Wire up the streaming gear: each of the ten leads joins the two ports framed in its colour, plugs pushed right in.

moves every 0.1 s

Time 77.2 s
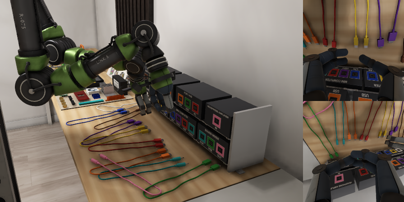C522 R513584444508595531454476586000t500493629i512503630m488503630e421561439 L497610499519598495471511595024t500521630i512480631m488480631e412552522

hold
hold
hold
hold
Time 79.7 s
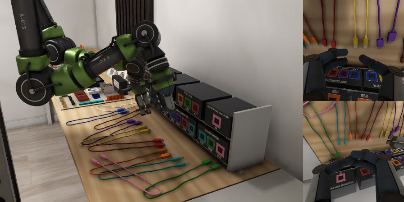C522 R514584443508595530454476586000t500493629i512503630m488503630e422561439 L496610499519598495471511595024t500521630i512480631m488480631e412552522

L499519498502496504500
L499525497503494507500
L500529498503493509500
L500531499504493509500
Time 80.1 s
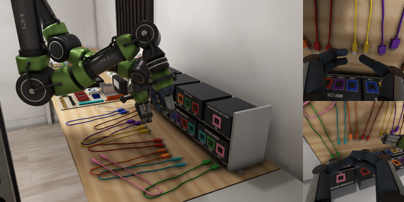C522 R514584443508595530454476586000t500493629i512503630m488503630e422561439 L496620499511599499463505593024t500521630i512480631m488480631e418549519

L499530500503494507500
L498528501502496505500
L498524501
L498519501500499501500
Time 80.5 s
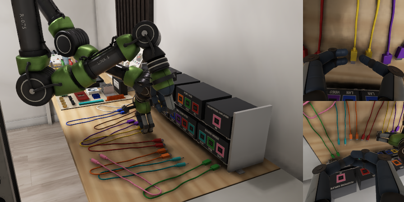C522 R514584443508595530454476586000t500493629i512503630m488503630e422561439 L496630499505600502459500591024t500521630i512480631m488480631e427543515

L499513500
L499508500
Lt500501500
hold
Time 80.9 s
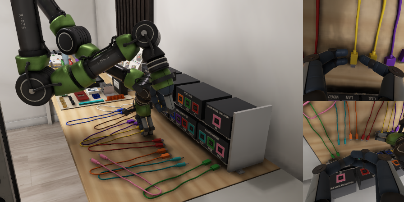C522 R513584443508595530454476586000t500493629i512503630m488503630e422561439 L496632499505600502459500591023t500520628i512480630m488480631e430540514

hold
L498503501t500502501
Lt500502502
Lt500497502i500505501m500505500
L498502501
Lt500496501i500505500m500505500
